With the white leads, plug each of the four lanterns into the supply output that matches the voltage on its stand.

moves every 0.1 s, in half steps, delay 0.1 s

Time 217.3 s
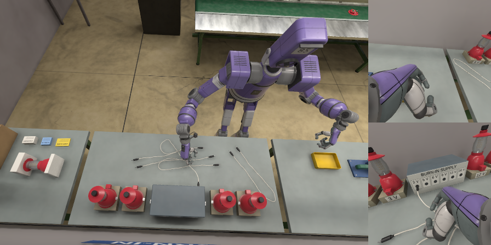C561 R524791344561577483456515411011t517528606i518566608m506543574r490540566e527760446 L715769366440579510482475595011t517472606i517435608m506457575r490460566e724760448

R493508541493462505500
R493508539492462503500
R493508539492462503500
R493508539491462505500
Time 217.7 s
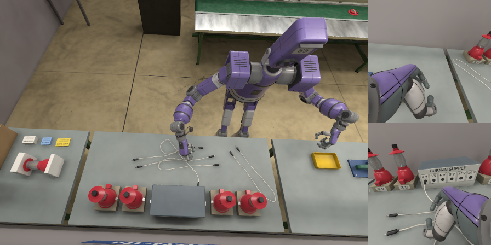C561 R522793354562579496484508402011t517528606i518566608m506543574r490540566e524758448 L715769366440579510482475595011t517472606i517435608m506457575r490460566e724760448

R495510540491462505500
R497514538494464503500
R506524535494466503500
R514532530493466505500
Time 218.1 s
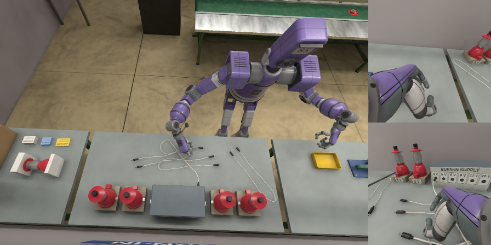C561 R521796361559580506507503400011t517528606i518566608m506543574r490540566e522756448 L715769366440579510482475595011t517472606i517435608m506457575r490460566e724760448

R519534521496474503500
R519530511498484502500
R514520504
hold
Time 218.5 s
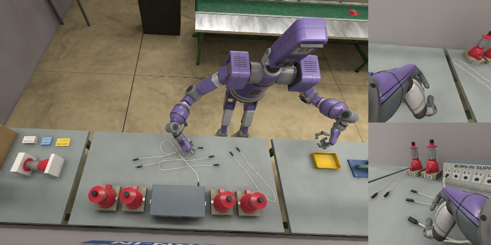C561 R525802365556582513523500403011t517528606i518566608m506543574r490540566e524758447 L715769366440579510482475595011t517472606i517435608m506457575r490460566e724760448

hold
R500500500500498500500
hold
hold
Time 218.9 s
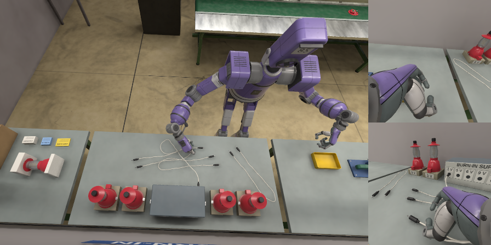C561 R525803365556582514524500403011t517528606i518566608m506543574r490540566e524758447 L715769366440579510482475595011t517472606i517435608m506457575r490460566e724760448

R510506503500506500500
R519514507500512500500
R535524511500520500500
R543530514500524500500
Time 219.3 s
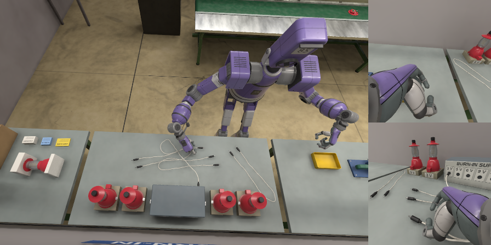C561 R529805366557582509516500401011t517528606i518566608m506543574r490540566e527760451 L715769366440579510482475595011t517472606i517435608m506457575r490460566e724760448

R541530513500522500500
R533530510500516500500
R524526505500510500500
R516522500
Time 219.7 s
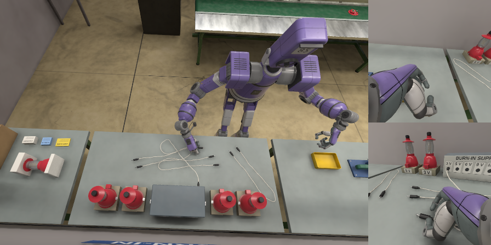C561 R536811368557582502504500400011t517528606i518566608m506543574r490540566e533764459 L715769366440579510482475595011t517472606i517435608m506457575r490460566e724760448

R508512499
R502506500
hold
hold
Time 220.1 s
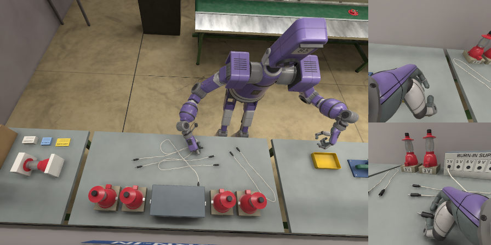C561 R537813368557582502504500400011t517528606i518566608m506543574r490540566e534764459 L715769366440579510482475595011t517472606i517435608m506457575r490460566e724760448

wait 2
Rt500505500i500495500
hold
Ri501495500
Ri501495500
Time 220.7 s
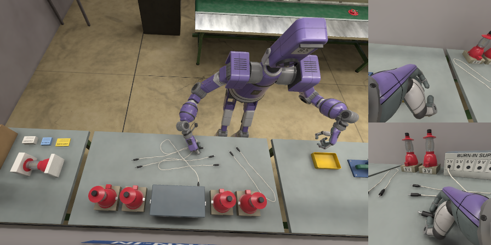C561 R537813368557582502504500400005t517533606i518562608m506543574r490540566e534764459 L715769366440579510482475595011t517472606i517435608m506457575r490460566e724760448

Ri501495500
Rt500501500i500495500
Rt501499500i500499500
Rt501502498i500497498m500500499r500500499
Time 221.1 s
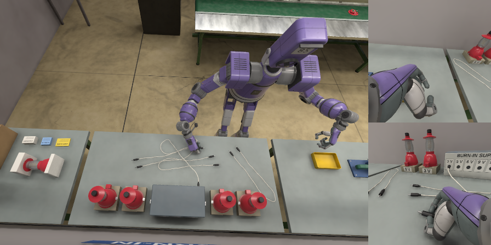C561 R537813368557582502504500400002t517533607i518557608m506543574r490540566e534764459 L715769366440579510482475595011t517472606i517435608m506457575r490460566e724760448

Rt501506497i501494497m500500497r500500497
Rt500507497i501493497
R500490500m500500497r500500497
R500472498500504500500m500500497r500500497
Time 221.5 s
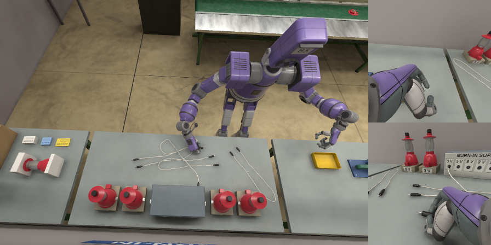C561 R537812368557582502504500400001t517534606i519556608m506544571r490540563e534764459 L715769366440579510482475595011t517472606i517435608m506457575r490460566e724760448

R505456493502512498500t501504499i501496498m500500497
R510448485504524497500t501503499m500500497r500500497
R517452476507532495500m500500497r500501497
R522462473509534493500t501504498m500500497
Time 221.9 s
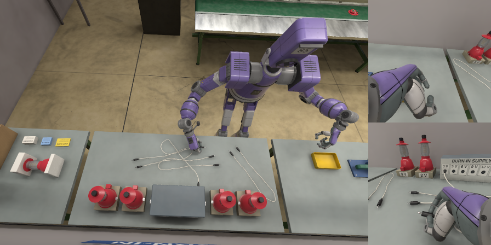C561 R540802364559581495486504401001t517534606i519556608m506544567r490541559e534763462 L715769366440579510482475595011t517472606i517435608m506457575r490460566e724760448

R524470469509536493500t501505498i501495497m500500497r500501498
R522476469507538495500t501506498i501494497m500501498r500501498
R522476467507538495500t501506497i501493496m500501498
R524476469509538493500t501507497i501492496r500501499
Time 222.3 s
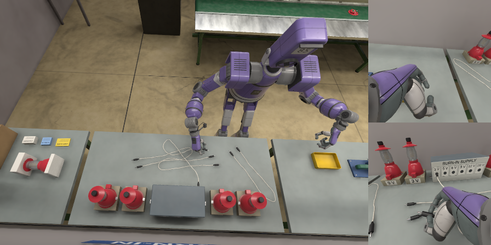C561 R544797358559579485464510407001t518534606i519556608m506544564r490542557e538767461 L715769366440579510482475595011t517472606i517435608m506457575r490460566e724760448

R524478467509538493500t501508496r500501499
R524482469507538495500
R524484467507538495500
R524486467509538495500i502492495
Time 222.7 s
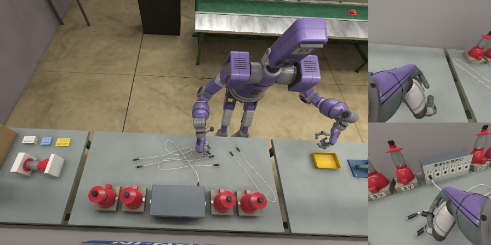C561 R549793351557578473441516421001t518535606i518556608m506545563r490543556e547772456 L715769366440579510482475595011t517472606i517435608m506457575r490460566e724760448

R524490467509538493500
R527494465509538493500t500507497i501493496
R527498465509536495500t501506497
R527500465509536495500t500503499i500496498e538512455
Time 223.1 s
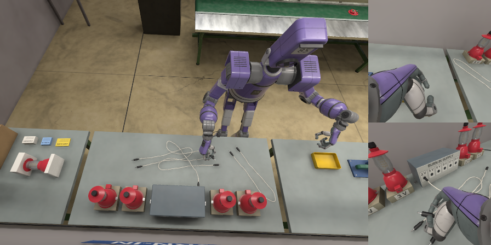C561 R554791343552577463422525443001t517534606i518556608m506545563r490543556e557776446 L715769366440579510482475595011t517472606i517435608m506457575r490460566e725760448

R527504465509538495500r500500501e524506457
R527508463509538495500m500500501e518502456
R527510463509538495500e518500452
R529512463509538495500m500500502r500499501e519498450
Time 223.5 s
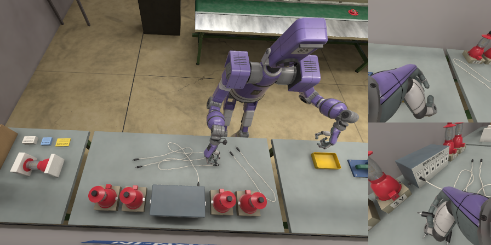C561 R559793336544578455412530464001t517534606i518556608m506545564r490543557e562777437 L715769366440579510482475595011t517472606i517435608m506457575r490460566e725760448

R529514463509538495500e521496448
R527514459507538495500e520494442
R524516453507536495500e514490435
R521518446507534495500e505482428
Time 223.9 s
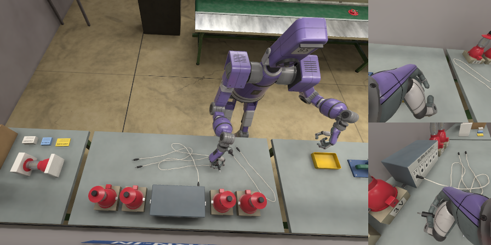C561 R564796327535579449407535490001t517534606i518556608m506545565r490542557e566776425 L715769366440579510482475595011t517472606i517435608m506457575r490460566e724760448

R515516444507530495500e495476429
R506516452504520497500i501496497e487476442
R502512468502512498500t501504498i501495497m500500499r500501500e489482462
R498504486t501505498i501494497r500501499
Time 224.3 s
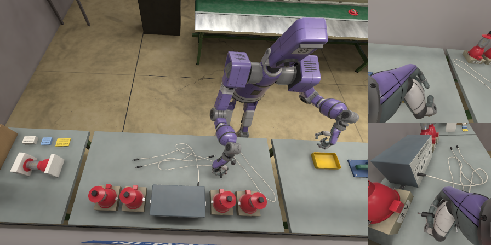C561 R566799317528580446407537507001t517534606i519556608m506545565r490542557e564772413 L715769366440579510482475595011t517472606i517435608m506457575r490460566e724760448

Rt501503499i501496498
hold
Rr500500501
R501500494m500500501
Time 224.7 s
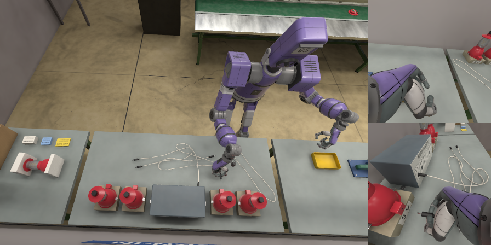C561 R565799317528580446407537507001t517534606i519556608m506544564r490543557e564771413 L715769366440579510482475595011t517472606i517435608m506457575r490460566e724760448

R502502486500502498500e494492483
R501500474e489486472
R499500464500504500500e485478462
R499500464e487476462
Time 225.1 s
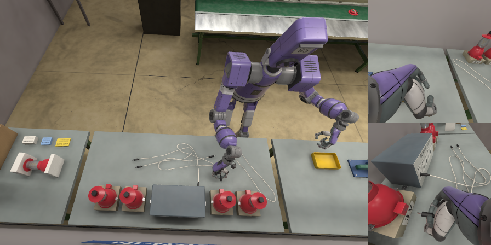C561 R566799312527580446408538509001t517534606i519556608m506544565r490543558e562769408 L715769366440579510482475595011t517472606i517435608m506457575r490460566e724760448

R498500469500502500500e488480468
R499500478e493486477
R500500484r500499500
R500498486
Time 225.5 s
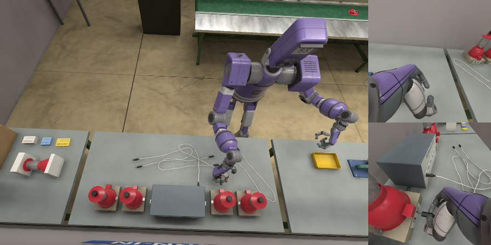C561 R565799307527580446408538509001t517534606i519556608m506544565r490543558e561765403 L715769366440579510482475595011t517472606i517435608m506457575r490460566e724760448

R499500490
R499498490
R499500490
hold
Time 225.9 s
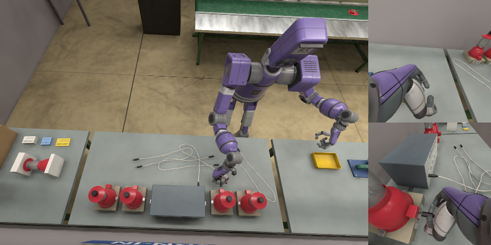C561 R565799305527580446408538509001t517534606i519556608m506544565r490542558e561764401 L715769366440579510482475595011t517472606i517435608m506457575r490460566e724760448

R501500496
Rt501504498
Rt502505498i501495497m500500499r500501499
Rt502506497i501494496m500500498
Rt502512494i502488492m500500499
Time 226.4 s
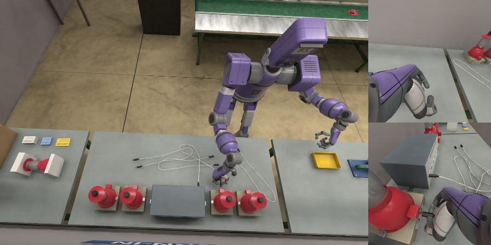C561 R565799305527580446408538509001t517534606i519556608m506545565r490542557e561764401 L715769366440579510482475595011t517472606i517435608m506457575r490460566e724760448

R501500496t503521487i504480485m500500501r500500501
R501500494t505527481i506475479m500500501
R501500492500502500500m500500499r500500499
R501500490t505528481i506474478
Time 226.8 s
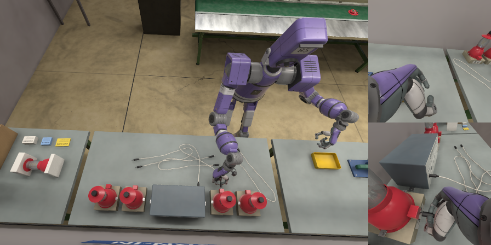C561 R565799304527580446408538509000t517535606i519556608m506544565r490543558e562764401 L715769366440579510482475595011t517472606i517435608m506457575r490460566e724760448

R502498486502504500500e500488482
R502498486504506501500e497482477
R500498486504508501500e497482475
R500498484502508500500e503484476
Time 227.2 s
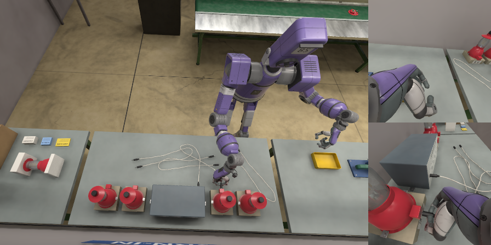C561 R566799303525581446408537513000t516536606i518557609m506544563r490543556e561762398 L715769366440579510482475595011t517472606i517435608m506457575r490460566e724760448

R501498480502508500500
R501496480502508500500
R501498480502508498500t507526481i507473476
R500498482502506498500
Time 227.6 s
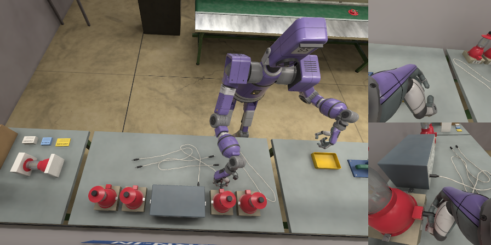C561 R566799301522582447409537519000t515537605i518558609m506544563r490543556e563760395 L715769366440579510482475595011t517472606i517435608m506457575r490460566e725760448

R499498480
R499498478
hold
hold
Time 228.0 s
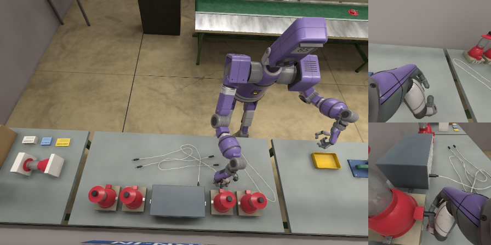C561 R566799301521582447410537522000t514538605i518558609m506544563r490543556e564759393 L715769366440579509482475595011t517472606i517435608m506457575r490460566e725760448

R497500490496492499500
R496502498494486501500
R496502503494486501500
R497502506496490499500
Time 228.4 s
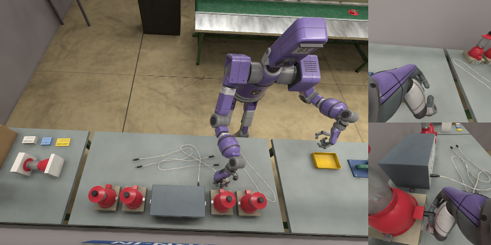C561 R566799301524581446408537515000t515537605i518558609m506544563r490543556e561761397 L715769366440579510482475595011t517472606i517435608m506457575r490460566e725760448

R498502502
R499500496
Rt505524483i506474480m500501499
Rt506526480i507472477
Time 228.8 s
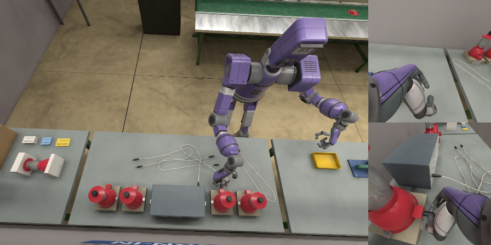C561 R566799301526580446408537512000t516537606i518558609m506544563r490543556e561761397 L715769366440579510482475595011t517472606i517435608m506457575r490460566e724760448

R497500496
hold
Rt504521486i505477484
Rt502508496i502491496
R496496499t500499500i500501500
R493484507t500499500
R490472517500498502500t500498500i499503500
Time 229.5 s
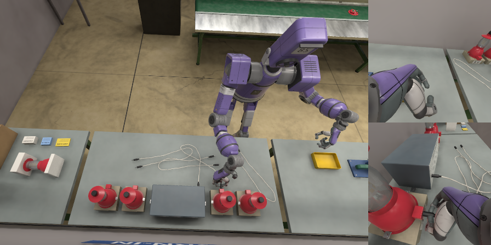C561 R565799302526580446408537512001t516536606i519558609m506545562r490543556e560761398 L715769366440579510482475595011t517472606i517435608m506457575r490460566e724760448

R490466529498488502500t500497500i499503500
R491466537496476503500t501493500i499507499m500499505r500499504
R493472535493468505500t501493501m500498507r500499505
R496480532493464505500t501496500m500499508r500499505e446506543
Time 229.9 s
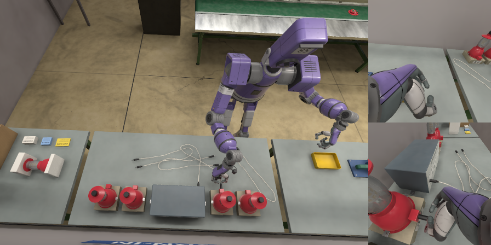C561 R563792308530580447407536501008t516531606i518563608m506545565r490542558e553764405 L715769366440579510482475595011t517472606i517435608m506457575r490460566e724760448

R498484528491462505500m500499507r500499505e446502543
R496486528491462505500t501500500m500500505r500499505e448498544
R496490528494464503500r500499504e452496542
R492494527493464505500
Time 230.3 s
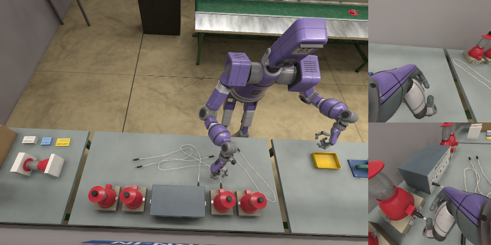C561 R563788314541578453409531471011t517529606i517566608m506543573r490541565e542764413 L715769366440579510482475595011t517472606i517435608m506457575r490460566e725760448

R491498525493462505500
R489498523491462505500
R485500522491462505500
R483504522491464505500
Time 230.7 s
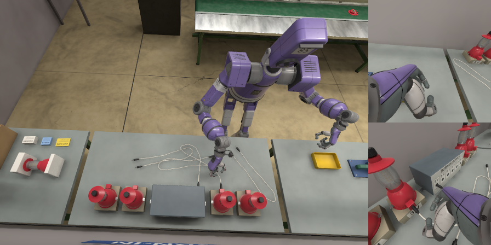C561 R562788319549577460417526450011t517529606i517566608m506543574r490540566e533761422 L715769366440579510482475595011t517472606i517435608m506457575r490460566e725760448

R481506524493464505500
R481510522494464503500
R479510521494462503500
R479512521491462505500e452460526
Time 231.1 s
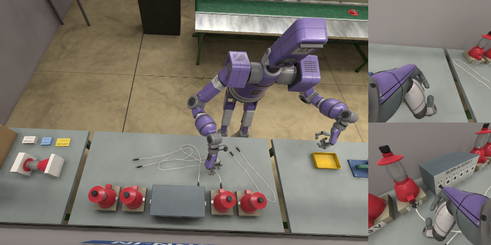C561 R558789324555577469433520429011t517529606i517566608m506543574r490540566e523756429 L715769366440579510482475595011t517472606i517435608m506457575r490460566e725760448

R479510521491464505500e455456522
R479512521491464505500
R479510521493464505500
R479512521493464505500
